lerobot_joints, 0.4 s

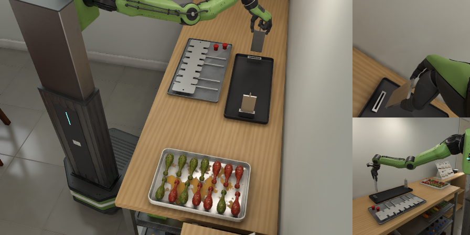R joints 49 48 44 -78 48, 509 -694 210, -6 -2 -100, 14 -99 1, 34, tips 15 12 125, 16 77 125, 6 45 63, -10 43 56. Torso joints 819. Base. Camera -965 -952 1200, 60 29 -74, 42 -91 -1
{"j1.pos": 48.6, "j2.pos": 47.9, "j3.pos": 43.9, "j4.pos": -78.3, "j5.pos": 47.6, "grip.pos": 36, "thumb_x.pos": 15.4, "thumb_y.pos": 11.9, "thumb_z.pos": 124.5, "index_x.pos": 15.7, "index_y.pos": 77.2, "index_z.pos": 125.5, "middle_x.pos": 6.2, "middle_y.pos": 45.3, "middle_z.pos": 62.8, "ring_x.pos": -10.0, "ring_y.pos": 43.2, "ring_z.pos": 55.7, "t1.pos": 818.7, "forward.pos": 0.0, "left.pos": 0.0, "turn_left.pos": 0.0}

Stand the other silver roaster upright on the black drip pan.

{"j1.pos": 49.3, "j2.pos": 48.3, "j3.pos": 45.0, "j4.pos": -79.8, "j5.pos": 47.0, "grip.pos": 20, "thumb_x.pos": 16.1, "thumb_y.pos": 30.4, "thumb_z.pos": 122.5, "index_x.pos": 17.3, "index_y.pos": 58.7, "index_z.pos": 122.3, "middle_x.pos": 6.2, "middle_y.pos": 45.4, "middle_z.pos": 62.7, "ring_x.pos": -10.0, "ring_y.pos": 43.3, "ring_z.pos": 55.7, "t1.pos": 775.5, "forward.pos": 0.0, "left.pos": 0.0, "turn_left.pos": 0.0}
